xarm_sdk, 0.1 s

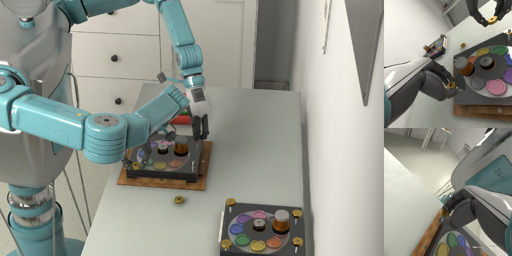R 370 -117 83, 0 0 -100, -100 -6 0, 17, tips 15 30 124, 23 61 125, 7 62 125. L 520 52 79, 0 1 -100, -46 89 1, 17, tips 15 -31 124, 24 -63 125, 6 -62 124. Base. Camera 690 -1465 1150, -10 82 -57, 99 12 -1
right.set_servo_cartesian([370.1, -116.5, 82.6, 179.8, 0.0, -86.6])
right.set_gripper_position(150)
right.move_thumb(15.4, 30.0, 123.8)
right.move_index(23.3, 61.4, 124.9)
right.move_middle(6.5, 62.5, 125.0)
left.set_servo_cartesian([519.8, 52.1, 78.8, 179.6, 0.2, -152.5])
left.set_gripper_position(148)
left.move_thumb(15.1, -30.8, 124.1)
left.move_index(23.7, -62.8, 125.3)
left.move_middle(6.2, -62.3, 124.5)
base.move(0.0, 0.0, 0.0)

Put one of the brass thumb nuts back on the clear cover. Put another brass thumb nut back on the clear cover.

right.set_servo_cartesian([360.5, -96.0, 87.3, 179.8, 0.0, -68.6])
right.set_gripper_position(16)
right.move_thumb(15.4, 38.5, 121.8)
right.move_index(22.8, 58.3, 124.2)
right.move_middle(6.3, 58.2, 123.4)
left.set_servo_cartesian([520.2, 52.5, 78.8, 179.6, 0.1, -152.5])
left.set_gripper_position(20)
left.move_thumb(16.1, -38.5, 122.1)
left.move_index(22.7, -57.6, 123.7)
left.move_middle(6.2, -59.8, 123.5)
base.move(-0.1, -0.1, 0.0)
